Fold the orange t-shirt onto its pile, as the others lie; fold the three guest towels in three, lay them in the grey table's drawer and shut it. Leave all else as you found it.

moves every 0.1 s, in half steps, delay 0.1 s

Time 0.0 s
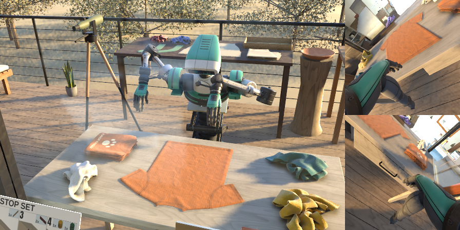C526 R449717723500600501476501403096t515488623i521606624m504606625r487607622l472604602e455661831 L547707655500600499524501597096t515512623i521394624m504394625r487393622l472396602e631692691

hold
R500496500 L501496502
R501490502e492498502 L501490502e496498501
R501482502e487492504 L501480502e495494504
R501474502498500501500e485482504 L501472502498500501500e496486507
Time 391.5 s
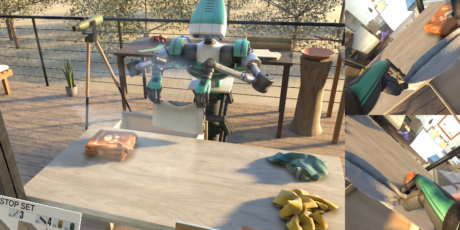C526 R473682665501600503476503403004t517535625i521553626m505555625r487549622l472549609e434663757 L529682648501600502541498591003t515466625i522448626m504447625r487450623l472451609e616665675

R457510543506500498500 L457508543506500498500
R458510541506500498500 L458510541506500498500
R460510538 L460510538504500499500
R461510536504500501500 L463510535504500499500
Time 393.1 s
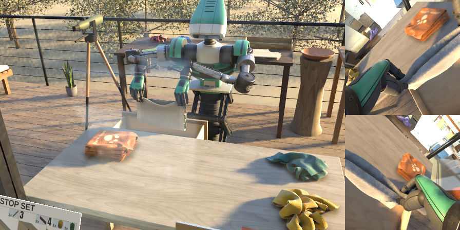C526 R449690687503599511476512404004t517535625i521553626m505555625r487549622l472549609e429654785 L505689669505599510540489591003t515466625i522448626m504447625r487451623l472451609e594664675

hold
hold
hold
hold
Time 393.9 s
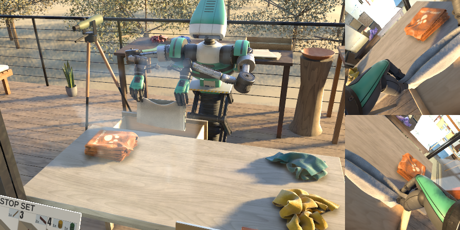C526 R449689687503599511476511404004t517535625i521553626m505555625r487549622l472549609e429654785 L505689669505599511540489591003t515466625i522448626m504447625r487451623l472451609e594664675

R501504502 L502504499498500501500
R501508502498500501500 L502508499
R501512502496500501500 L500512500496500501500
R500516500494502502500 L501516502494500502500
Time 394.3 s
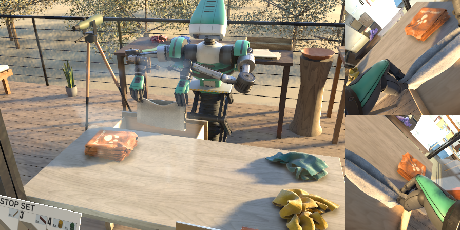C526 R449690687503599510476511403004t517535625i521553626m505555625r487549622l472549609e429654786 L505690669504599510540489591003t515466625i522448626m504447625r487451623l472451609e594665675

R500522500494502502500 L503520501494500502500
R500526500494500502500 L502524499495500504500
R500528500492500502500 L502528499493500504500
R500532500490500503500 L502532499490500503500
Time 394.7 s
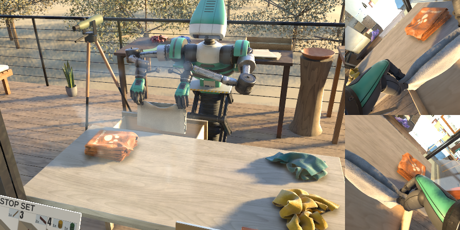C526 R449696686501600506475506403004t517535625i521553626m505555625r487549622l472549609e430653789 L505695669502600505540495591003t515466625i522448626m504447625r487451623l472451609e596668676

R500536500489500504500 L501534497489500504500
R500540500489502504500t504542478 L499538498489500506500
R497542499489502504500 L499542498489500506500
R499546498486500502500m500488494 L501546496487498506500
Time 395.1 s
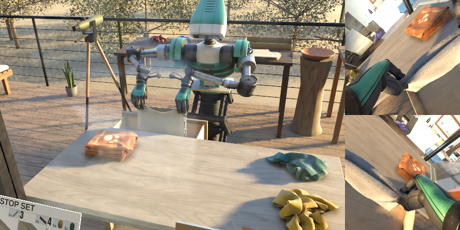C526 R449704686499600498474497403004t517535625i521553626m505556625r487549622l472549609e430652792 L505703668499600497540503592003t515466625i522448626m504447625r487451623l472451609e599672677

R499548496486500502500 L500548494487498506500e512516505
R499550496487502504500i497473487 L500550494489500506500e512514505
R497550490489502504500 L499550490489500506500
R496552487489500504500 L498550486489500504500
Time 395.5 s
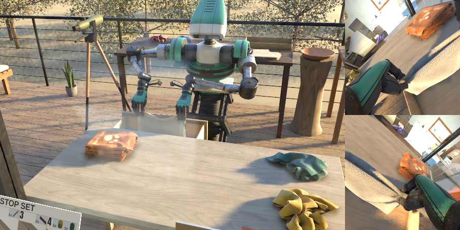C526 R449714684496599488474487404004t516536625i521554627m503556625r487549622l472549609e430653793 L505713666495599488539513591003t515465625i522448626m504447626r487450623l472451609e601676678

R493552485489500504500 L495550485489500504500
R495550485489500504500 L495550485491500505500
R494548487490500503500 L496548487491500505500
R497542490490500503500 L498544488489500506500
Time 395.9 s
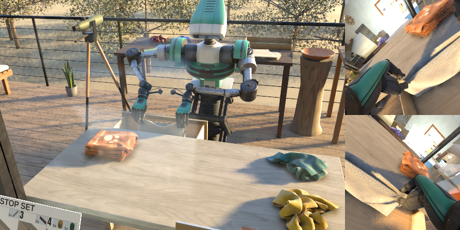C526 R448726681494598480474479406004t517536625i522553627m503556626r487549622l472549609e430659791 L503724663492598481539520590003t515465625i522447626m504447626r487450623l472451609e602681680

R499536496492500502500 L501538496e502510506
R501532504 L503532501496500501500
R504528513 L504526511
R507524521 L507524521
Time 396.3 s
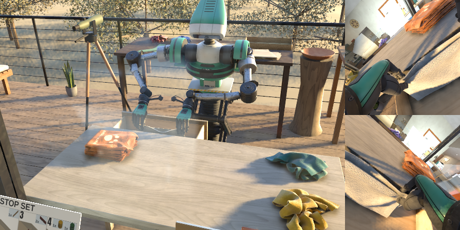C526 R448733680493597477475476406004t517536625i522554627m503556626r487549622l472549609e431661790 L503732662490597477539525589003t515465625i522447626m504447626r487450623l472451609e602683681

R509522527502500499500 L510522526502500499500
R509524529 L511524528504500499500
R510526530506500498500 L512526530506500498500
R510528530510500497500 L510528530508500498500
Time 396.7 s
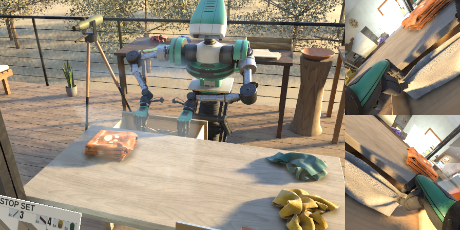C526 R449739686494597478475477406004t517536625i522553627m503556626r487549622l472549609e431661792 L505738667491597479539523589003t515465625i522447626m504447626r487450623l472451609e603686683

R508530533511500496500 L511532534509500495500
R509532535510500497500 L512532536511500494500e500510506
R512532536510500499500 L514532537511500496500e500510506
R512532538512500498500 L514530536510500497500e502512508
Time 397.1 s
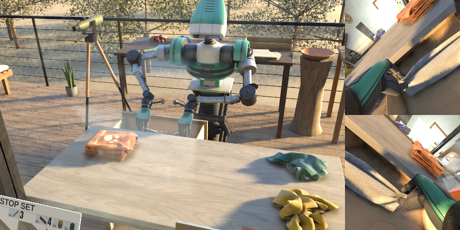C526 R452746693496599485474484405004t517536625i522553627m503556626r487549622l472549609e431660793 L507745675494599486539516591003t515465625i522447626m504447626r487450623l472451609e603689685

R512530536511500496500 L514532536509500495500e501514510
R511530534511500496500 L511530534511500494500
R511530534514500498500 L510530532515500493500
R510528530516500497500 L510526530515500493500
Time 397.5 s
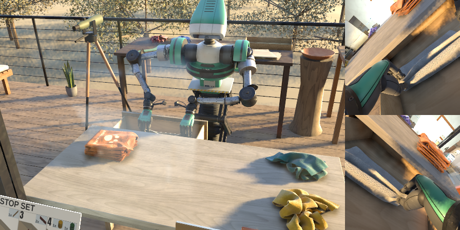C526 R454752701498600494474493404004t517535625i522553626m503555625r487549622l472549609e431660794 L510752683498600493539507592003t515465625i522448626m504447626r487450623l472451609e603692687

R509526527515500495500 L511524528515500493500
R508524525515500495500 L510522526513500496500
R508520525513500496500t504542477 L507520523513500496500
R505518522511500496500 L507520521511500494500
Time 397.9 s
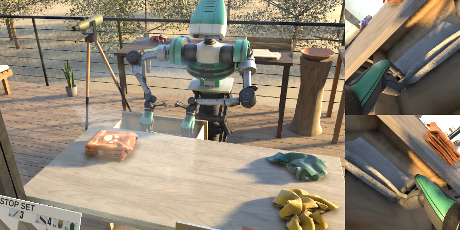C526 R456757707501600503474504404004t517535625i521553626m503555625r487549622l472549609e431661794 L512756688501600503539497592003t515466625i522448626m504447625r487451623l472451609e604694689

R504516520510500499500 L505516517509500495500
R505514515510500499500 L507514515509500495500
R504512513508500498500 L506510513508500498500
R504510511506500498500 L504510511506500498500e499498498
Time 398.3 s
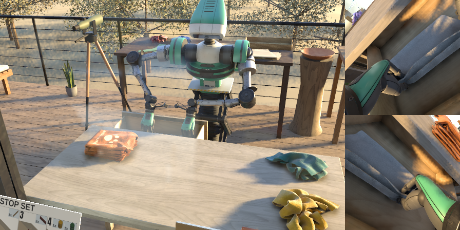C526 R458761711502599511474511404004t517535625i521553626m503555625r487549622l472549609e432662793 L513760693505599510539489591003t515466625i522448626m504447625r487451623l472451609e603695690

R501506510506500498500 L503508510506500498500
R500504506 L502504508
L503502503502500499500
R501502502
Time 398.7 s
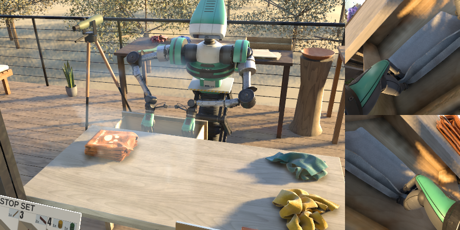C526 R458763713504599515474515405003t516535625i521552626m503555625r487548622l472549609e432663793 L514762695506599514539485591003t515466625i522448626m504447625r487451623l472451609e603695690

hold
hold
R500500500504500501500t504541478 L500500500503500497500t505457478i497525488
R500498500506500500500t502531486i498484493m501494497r500504500l499505501 L500498500505500496500t503468486i498516493m500505497r500496500l499495501
R500498500506500498500t500508497i499502499m501506500r500514500l498514501 L500498500506500498500t501491496i499496500m500493500r500487500l498485501
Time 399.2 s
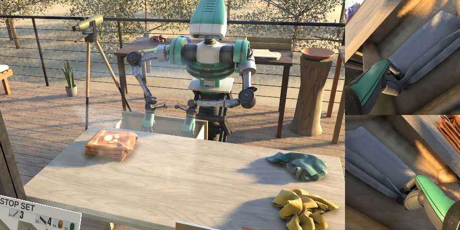C526 R458763714504599517474517405004t516535625i521552626m503555625r487549622l472549609e432663793 L514762695507599515539483591003t515466625i521449626m504447625r487451623l472451609e603695690

R501498502508500498500t499491499i500514500m501513500r500517500l500520500 L501498502508500498500t499508499i499485500m500488500r500483500l498480501
R501498502508500498500t499488500i501516499m500514501r501512500e497496490 L501498504509500495500t499511499i498483500m500485500r501482500l500486500
R501496502508500498500t499487500i501515498m500511501r501510500l501508499 L501496504507500496500t499512500i498484498m500487500r501491499l501494499
R503496501508500498500t499494500i500507499m500504500l501504499 L499494504508500498500t500506500i499493499m500493500r500496499l502496499
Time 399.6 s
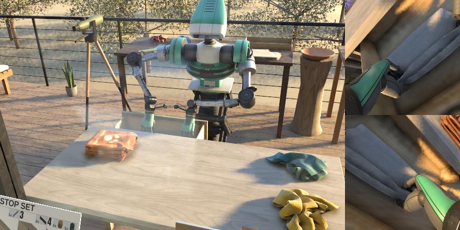C526 R458763714505598521474522406021t516529624i521564626m504566625r487564622l471567610e431663792 L514762696509598520538478590020t515471624i521436626m504436625r487434623l471432611e602695690

R504496505510498497500t500499500i500501500m500500499 L499494504508500498500t500501500i500500499m500499500
R502496506508500498500i500498500m500499500l501502500 L502496506508500498500t500499500
R502496506508500498500i500498500 L502496506508500498500
R502496506510500497500 L502494506509500495500t500499500
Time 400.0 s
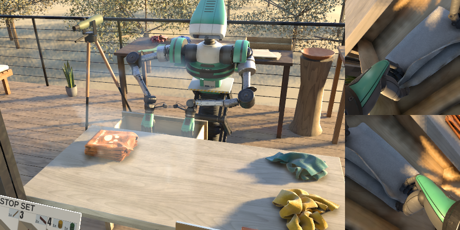C526 R459762715507596527475528407031t515524624i521570625m504570625r488570622l472571609e431663791 L514761697511596525538472588032t515477624i521430625m504430625r487430622l473429610e602695690

R502494506512500498500 L502494508511500494500
R502494508512500498500 L504494511513500494500
R506494511513500496500 L504494513513500496500
R505494517515500495500 L503494516513500496500
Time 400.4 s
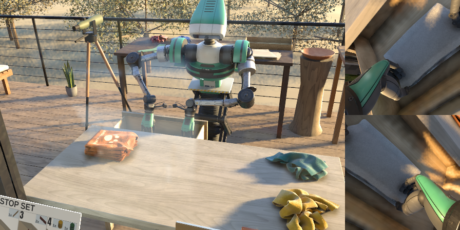C526 R459761717509593535476537410030t515524624i521569625m504570625r488570622l473572609e431663790 L515760699515593534536463586030t515476624i521431625m504430625r487430622l473428610e601695690

R506494519515500495500 L505494517513500494500
R505494517514500498500 L505492517515500493500
R505492515514500498500 L505492515515500493500
R506490511513500496500 L504490513513500494500
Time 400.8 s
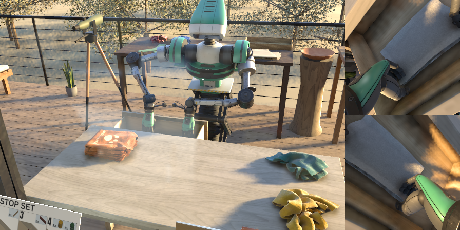C526 R461759721511588545477547415030t515524624i521569625m504570625r488570622l473572609e431664789 L516758703519588543534453581030t515476624i521431625m504430625r487430622l473428610e601696690

R502488508513500496500 L503488510513500494500
R501482504 L501482504508500498500
R502474499 L499476498500500500500e499488492
R501462497496500501500 L499462496494500502500e500482487
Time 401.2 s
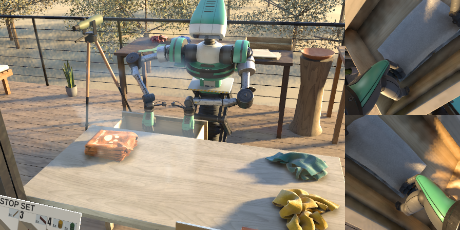C526 R461756723513585551478553418030t515524624i521569625m504570625r488570622l473572609e431663789 L517755705521585549533447578030t515476624i521431625m504430625r487430622l473428610e600695689

R498452494492500502500 L498452494492500502500
R498446492492500502500 L497446490492500502500
R497442490492500502500 L497444490492500502500
R496444489488500502500 L496444489489500506500
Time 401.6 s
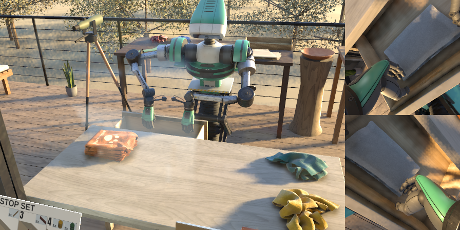C526 R461746721512587547477549416030t515524624i521569625m504570625r488570622l473572609e430657792 L516745703520587544534451581030t515476624i521431625m504430625r487430622l473428610e600691687

R496446489484500503500 L496446489485500507500
R496446487483500505500 L495446485483500507500
R495444483481500506500 L495446483482500508500
R493446479480500504500 L493446479482500508500e496472482
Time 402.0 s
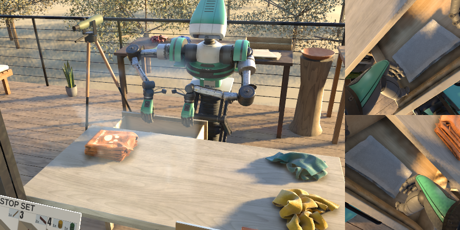C526 R460734718509593536476538410030t515524624i521569625m504570625r488570622l473572609e431649797 L515733700515593535536462585030t515476624i521431625m504430625r487430622l473428610e600687684

R493448479482500504500 L493448477483500505500
R493452479484500503500 L493454477485500505500
R493458479486500502500 L494458481487502506500
R495466483489500504500 L495464483489502506500
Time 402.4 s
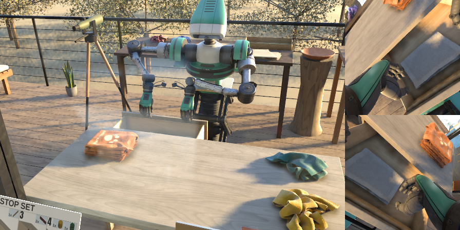C526 R458724713506597524475525406030t515524624i521569625m504570625r488570622l473572609e432644801 L514723695510597523537475589030t515476624i521431625m504430625r487430622l473428610e599682681

R495470485490500503500 L495472485490500503500
R496478489494500502500 L496480489494500502500
R498484492496500501500 L498484492496500501500
R499492496 L499490496
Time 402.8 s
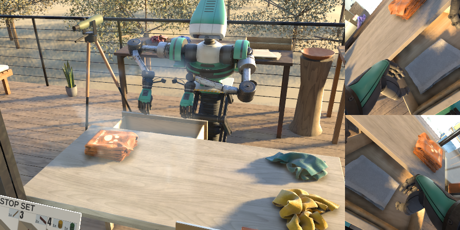C526 R457718710504598519475519405030t515524624i521569625m504570625r488570622l473572609e432643801 L513718692508598517538481590030t515476624i521431625m504430625r487430622l473428610e599680680

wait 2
L500500500
hold
B501504498
B502511496
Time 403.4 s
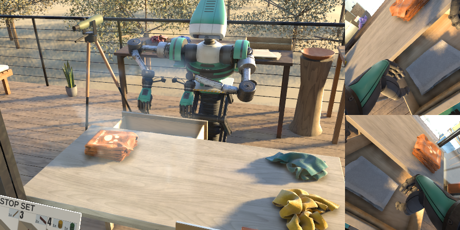C526 R457718710504598518474518405030t515524624i521569625m504570625r488570622l473572609e433643802 L512716691508598516539482590030t515476624i521431625m504430625r487430622l473428610e599679680

B504519493
B505527490
B507535487
B509542485
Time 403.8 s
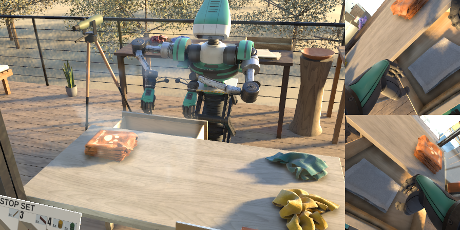C526 R465718707505598518472518406030t515524624i521569625m504570625r488570622l473572609e443643800 L520717687509598516541482589030t515476624i521431625m504430625r487430622l473428610e606679673

B510548482
B511553480
B512558478
B514562477
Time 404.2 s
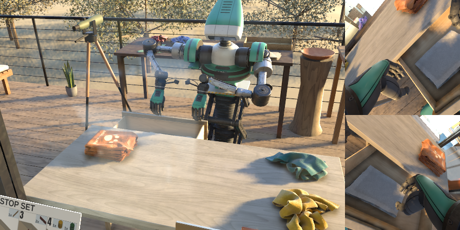C526 R479718702506598517467518407030t515524624i521569625m504570625r488570622l473572609e459643796 L532717679509598516545482587030t515476624i521431625m504430625r487430622l473428610e616679663

B514566476
B515568475
B515570474
B516570473
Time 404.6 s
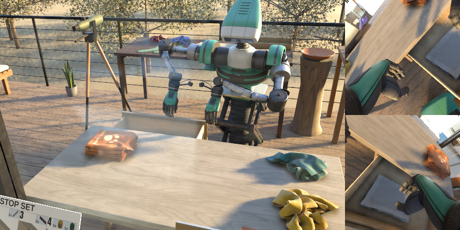C526 R501718692507598517460518410030t515524624i521569625m504570625r488570622l473572609e492643786 L553716665510598515553482583030t515476624i521431625m504430625r487430622l473428610e636679639

B515570474
B515569474
B514567475
B514564476
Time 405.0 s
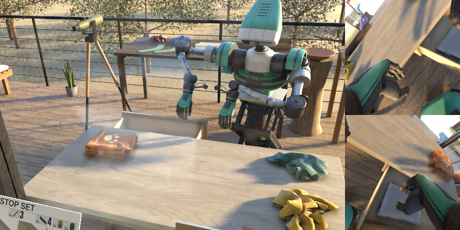C526 R521718681508598516453518414030t515524624i521569625m504570625r488570622l473572609e519643776 L570716650511598514559482579030t515476624i521431625m504430625r487430622l473428610e651679618

B513560478
B512555480
B510549482
B509543484
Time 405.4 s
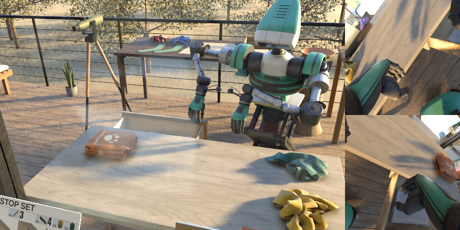C526 R536717670509598516447518417030t515524624i521569625m504570625r488570622l473572609e540643766 L584717637512598514564482575030t515476624i521431625m504430625r487430622l473428610e663679600

B508537486
B506530489
B504522492
B503514495
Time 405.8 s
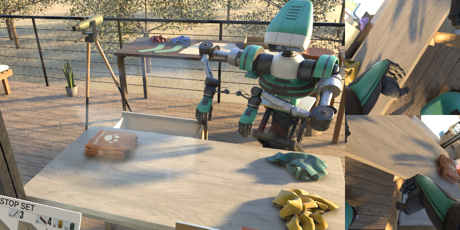C526 R544717665509598516445518419030t515524624i521569625m504570625r488570622l473572609e550643761 L590717629513598513566482573030t515476624i521431625m504430625r487430622l473428610e667679592

R498500504497500500500
hold
hold
hold
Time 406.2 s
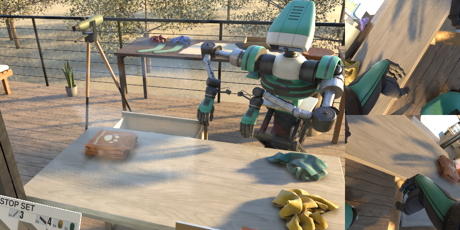C526 R545718664510598514444517419030t515524624i521569625m504570625r488570622l473572609e553642759 L591717629513598513566482572030t515476624i521431625m504430625r487430622l473428610e669679589

hold
hold
hold
hold
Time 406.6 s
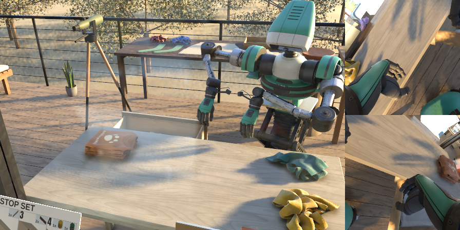C526 R545718664510598515444518419030t515524624i521569625m504570625r488570622l473572609e553642759 L591717628513598513566482573030t515476624i521431625m504430625r487430622l473428610e669679589

R507496492498502501500t500498500i500502500m500502500r500502500l500502500 L508494494t500503500i500497500m500498500r500497500l500497500
R515492483 L516486485498502501500t500505500i500495500m500495500r500495500l500495500
R524488472497504502500m500501500 L525478473497502502500m500496500
R529486463495506504500 L532472466498502504500
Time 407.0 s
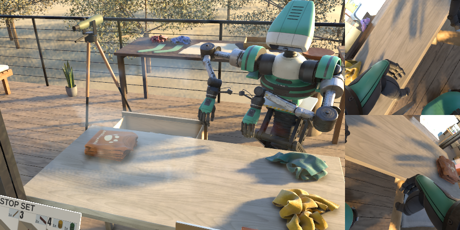C526 R548716661509599513443516420034t515522624i521571625m504571625r488572622l473574609e551645758 L594714625512599512567483572039t515480624i521426625m504426625r487426622l473424610e672678587

R539482453494508505500 L540464454498504504500
R548480444494510505500 L549458445495506504500
R554480436492512506500 L554456436495506504500
R558480431492512506500 L556458432496506505500e589468472
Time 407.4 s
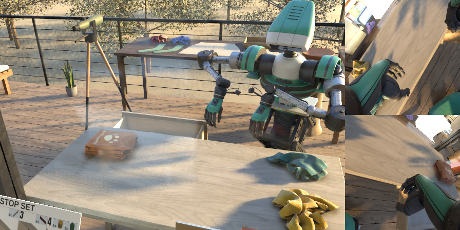C526 R556713651507599509437511423034t515522624i521571625m504571625r488572622l473574609e547653751 L603707616509599509570487570040t515481624i521426625m504426625r487425622l473424610e682676582

R558482431493512508500 L557464429495506506500e597466479
R558486431493512508500 L557470426494506505500
R560492430490512507500e498564386 L554478426496506505500
R562496430492512506500 L553486424496504505500
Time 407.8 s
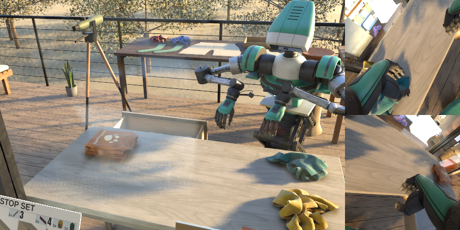C526 R569710634501600501429502429034t515522624i521571625m504571625r488572622l473574609e543674724 L616699598505600505574493567040t515481624i521426625m504426625r487425622l473423610e708668578

R561498431493514508500 L553492422496504505500
R561500431493516508500 L551494421496506505500
R562502430494516509500 L548496418495504504500
R562502430494514509500e545522388 L549496415495504504500
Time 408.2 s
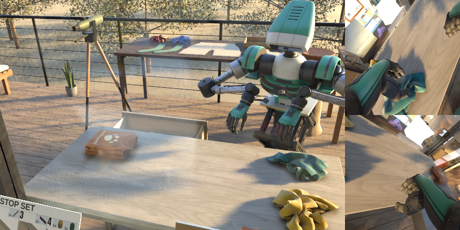C526 R582710619496600497422495438034t515522624i521571625m504571625r488572622l473574609e549683698 L627698581501600501576498565040t515481624i521426625m504426625r487425622l473423610e728663582

R562504430493514508500e551512396 L547498414496504505500
R561506431493516508500e548492401 L545496413496504505500
R559508435495516506500e539462403 L541498416496504505500
R552508440495514506500e532444410 L538498421496504505500
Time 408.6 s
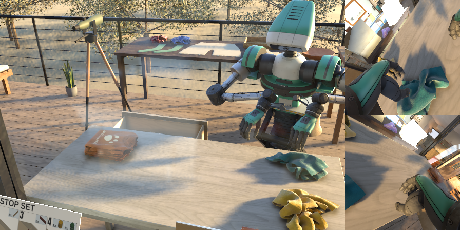C526 R595711604489599494416488448034t515522624i521571625m504571625r488572622l473574609e559681676 L636697563498600499578502562040t515481624i521426625m504426625r487425622l473423610e741656588

R544508449495510506500e533454427 L532498433
R537506459495508504500e534470446 L526500445497502502500
R528506471497508502500e529482463 L517498459
R518504481e522490476 L512498473498502501500
